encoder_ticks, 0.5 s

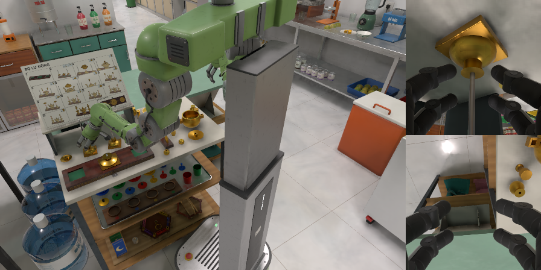R joints 44 -23 72 78 123 150 12, 391 -465 233, 22 -10 -97, 42 91 0, 45, tips 18 -31 147, 18 31 147, -18 30 147, -18 -31 147. L joints -4 20 12 62 141 75 102, 696 224 57, 52 25 -82, -43 90 0, 35, tips 18 26 147, 18 -26 146, -18 -26 146, -18 25 147. Torso joints 774. Base. Camera -434 659 901, 51 -61 -61, -78 -63 -3
2546,1784,2867,2939,3449,3755,2181,45,18,-31,147,18,31,147,-18,30,147,-18,-31,147,2002,2278,2184,2750,3649,2901,3209,35,18,26,147,18,-26,146,-18,-26,146,-18,25,147,774,0,0,2048

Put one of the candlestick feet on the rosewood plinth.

2546,1783,2868,2939,3449,3755,2181,46,18,-31,147,18,31,147,-18,31,147,-18,-32,147,2006,2303,2164,2718,3660,2866,3226,35,18,26,146,18,-26,146,-18,-26,146,-18,26,147,774,0,0,2048
